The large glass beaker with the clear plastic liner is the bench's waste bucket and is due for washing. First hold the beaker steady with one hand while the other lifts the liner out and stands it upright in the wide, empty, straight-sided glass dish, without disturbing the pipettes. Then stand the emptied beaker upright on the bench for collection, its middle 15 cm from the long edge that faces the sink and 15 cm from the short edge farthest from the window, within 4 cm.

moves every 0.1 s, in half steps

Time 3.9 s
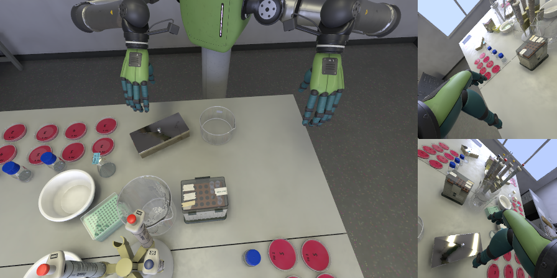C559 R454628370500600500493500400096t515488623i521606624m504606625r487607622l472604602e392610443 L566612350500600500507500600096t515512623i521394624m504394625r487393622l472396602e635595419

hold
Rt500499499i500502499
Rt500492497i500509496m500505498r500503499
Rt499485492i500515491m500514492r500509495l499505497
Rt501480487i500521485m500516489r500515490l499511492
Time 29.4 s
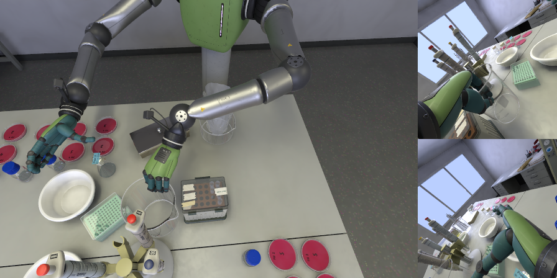C559 R401639320557518420419500442096t515464606i521630607m504631608r487631604l470623585e388636456 L462655307485594468540535585000t516463623i518448625m505451622r487452622l473447609e560605370

L495482503t502472487i501521491
L495466509m500504498
L492448515t501471486r501505497l499502499
L490440517e500468502
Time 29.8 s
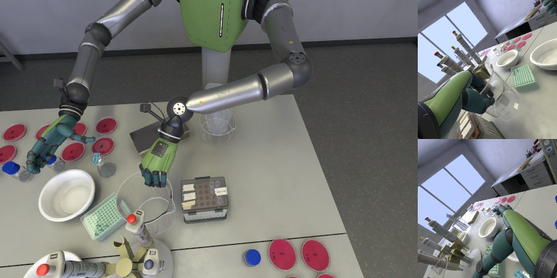C559 R401639320557518420419500442096t515464606i521630607m504631608r487631604l470623585e388636456 L461650309485594468540535585000t518464624i521449626m505452622r487453622l474447609e560603370

L490444515e498468502
L492458511t498471487i498519491m500502499l497501500e498478502
L497476506
Lt495472487l498501500
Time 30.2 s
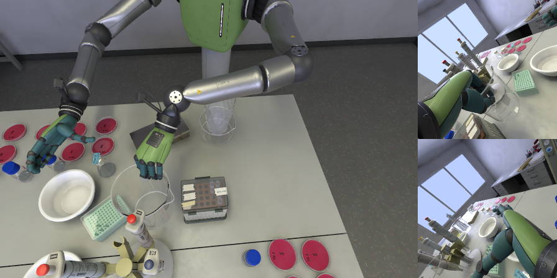C559 R401639320557518420419500442096t515464606i521630607m504631608r487631604l470623585e388636456 L459641311485594468540535585000t520463623i521449626m504453622r487454621l472447609e560598370

Ll500502500
hold
L502496502496500501500t494473487l500503499
L500484514
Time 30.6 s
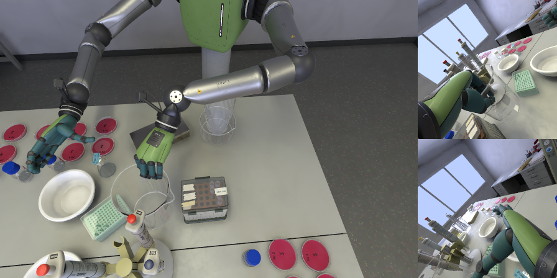C559 R401639320557518420419500442096t515464606i521630607m504631608r487631604l470623585e388636456 L459641312485593468540536584000t520463623i521449626m504453622r487454621l473448609e560598370

L500468528498504500500
L498446546498508500500t492473487
L498432560498510500500
L498420572498512500500e521454509
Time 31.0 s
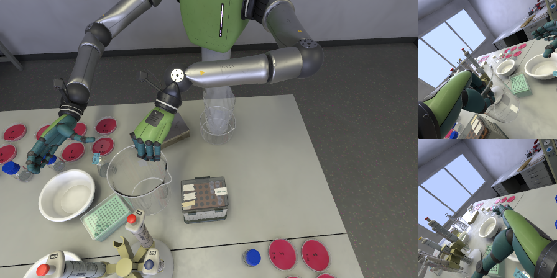C559 R401639320557518420419500442096t515464606i521630607m504631608r487631604l470623585e388636456 L459629323483593468545536582000t520463623i521449626m504453622r487455621l473449609e563594371

L498416574500512500500e519450511
L498416576500512500500t491473487e517452510
L501418577498512498500e516456512
L509416578498514498500e522456513
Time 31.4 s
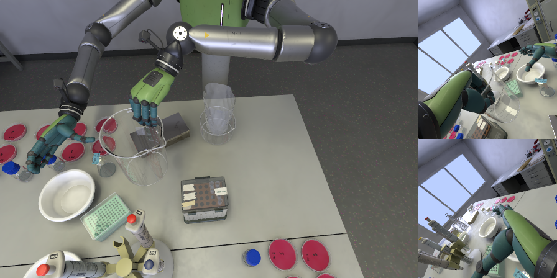C559 R401639320557518420419500442096t515464606i521630607m504631608r487631604l470623585e388636456 L459612339481593470553535577000t519463623i521449626m504453622r487454621l473449609e567583373

L518418575500516500500t490473487m500502499e530460516
L530420573500516500500e542466518
L547426569500518500500t489473487l500502500e556472522
L564434565500520500500
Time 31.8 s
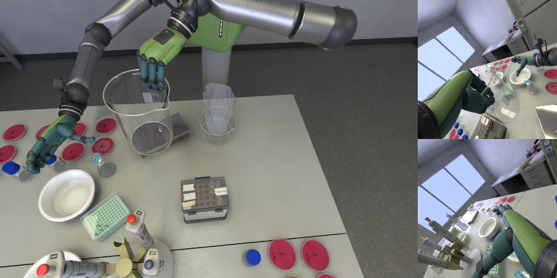C559 R401639320557518420419500442096t515464606i521630607m504631608r487631604l470623585e388636456 L465598353478594473561535571000t519463624i521449625m504453622r487454621l473448609e576576377

L577444557500520500500
L591454545498520500500t488473487l501503499
L602464536498520500500
L607476527500520500500
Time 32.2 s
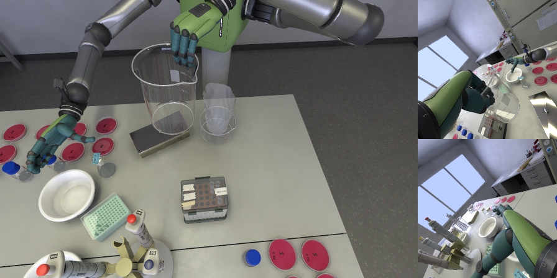C559 R401639320557518420419500442096t515464606i521630607m504631608r487631604l470623585e388636456 L487588365475594476572535560000t518463624i521449625m504453622r487454621l473448609e596578384

L610484521500520500500
L611488515500518500500e599542560
L613490514500518500500e592544565
L613490514500518500500e583550568
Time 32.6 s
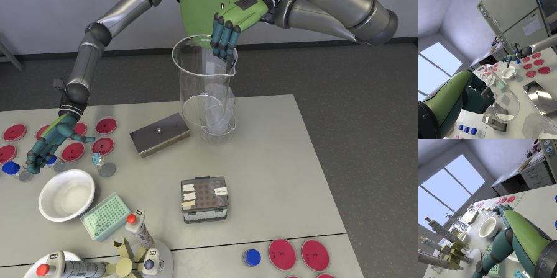C559 R401639320557518420419500442096t515464606i521630607m504631608r487631604l470623585e388636456 L511586369473594481580534549000t518463624i521449625m504453622r487454621l473448609e617587396

L613492514500518500500e573550571
L613490514500518500500
L613490514500518500500
L615492514500518500500
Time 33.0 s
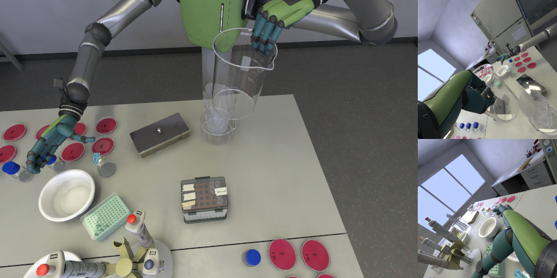C559 R401639320557518420419500442096t515464606i521630607m504631608r487631604l470623585e388636456 L534585373471594485587533538000t518463624i521449625m504453622r487454621l473448609e631597411

L613494514500518500500
L613500516500518500500
L611510517500518500500
L606524523500518500500
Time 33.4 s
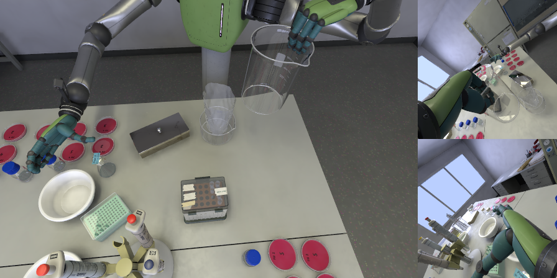C559 R401639320557518420419500442096t515464606i521630607m504631608r487631604l470623585e388636456 L558586377470595489591532525000t518463624i521449625m504453622r487454621l473448609e638606425

L601540526500518500500e521546566
L587560530500516500500e517550569
L572576532500516498500e514550575
L556590536500514498500e509548580
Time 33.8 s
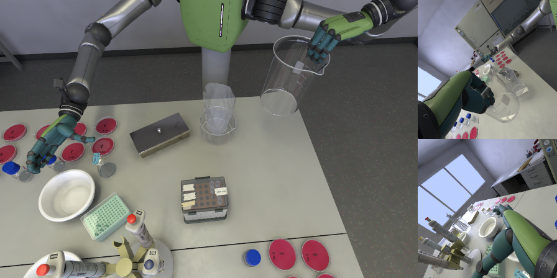C559 R401639320557518420419500442096t515464606i521630607m504631608r487631604l470623585e388636456 L575600384470595493594531514000t518463624i521449625m504453622r487454621l473448609e642616441

L541596536500512500500e503546581
L528600534500510500500e499544579
L519604535500508500500e494542576
L515602534500508500500i498519490r502503499l499503499e490538573
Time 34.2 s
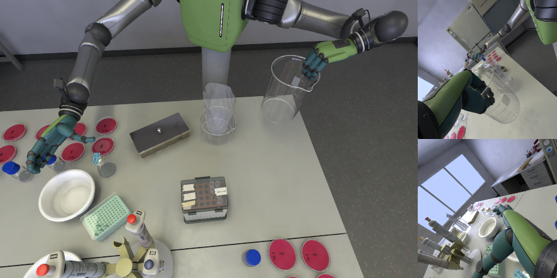C559 R401639320557518420419500442096t515464606i521630607m504631608r487631604l470623585e388636456 L581623392470595496595531507000t518463624i521449625m504453622r487454621l473449609e642626458

L515600534500508500500e486536569
L516598532500508500500e485532563
L512592528e484528554
L510578517498504500500i498518491r500501499l500503499e486522541
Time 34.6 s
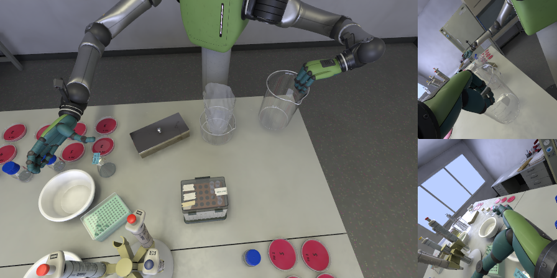C559 R401639320557518420419500442096t515464606i521630607m504631608r487631604l470623585e388636456 L583644398470595497595530503000t518463624i521450625m504453622r489455621l473449609e639633472

L505564511e491516525
L503548505e494510515
L502534502500500502500t488472486i497517492e495508509
L502518500e497506504
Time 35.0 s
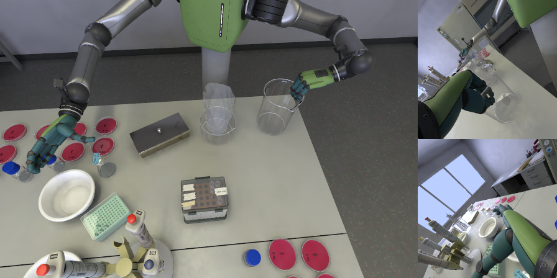C559 R401639320557518420418500442096t515464606i521630607m504631608r487631604l470623585e388636456 L584654399470595497595530502000t519463624i522449625m504453622r488454621l473449610e637635476

L500504500
hold
hold
L500502500502500500500t496479492i497513495r500501499l499503499
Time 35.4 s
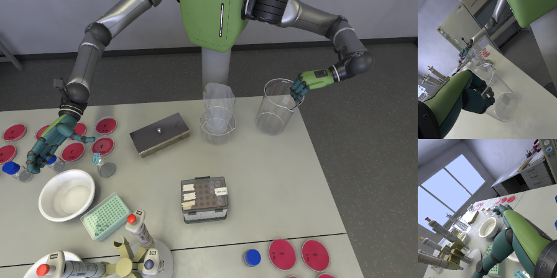C559 R401639320557518420419500442096t515464606i521630607m504631608r487631604l470623585e388636456 L584654399470595497595530502000t519463624i523449625m504453622r488454621l473449610e637635476

Lt496493498i499504499m500501500r500501500l500501500
L500502500500500502500t500501500i501500500m500499500r500499500l500499500
Lt499501500i501497501m500498500r500498500l500498500
Lt499502500i501498500m500497500r500497500l500498500
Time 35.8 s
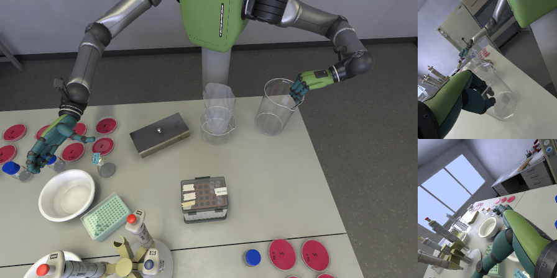C559 R401639320557518420419500442096t515464606i521630607m504631608r487631604l470623585e388636456 L584654399469595498595531502001t520465624i523446627m504452622r488452621l474447610e637635476

Lt499502499i501496500m500497500r500497500l500498500
Lt499505500i500494499m500492501r500493500l499494500
Lt497510500i501486498m500487502r500481501l496481500
Lt497510500i498484498m500487502r500485501l498486500
